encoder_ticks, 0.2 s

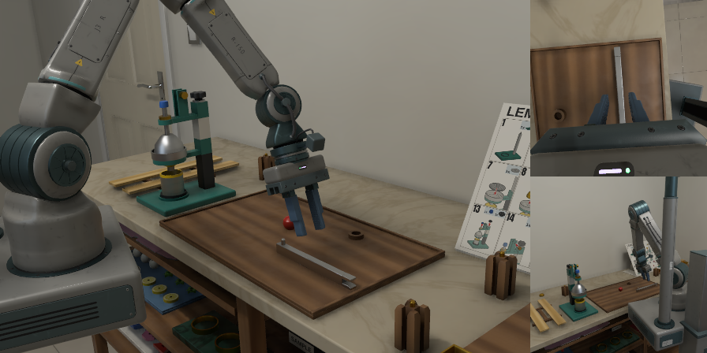R joints -34 33 -40 125 3 24 73, 485 -64 89, 9 -33 -94, -97 -26 0, 34. Torso joints 575. Camera 77 -929 486, 34 89 -30, 93 -37 -6
1657,2420,1596,3466,2079,2322,2877,34,575

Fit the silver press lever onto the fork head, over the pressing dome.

1736,2463,1621,3452,2084,2270,2834,34,575
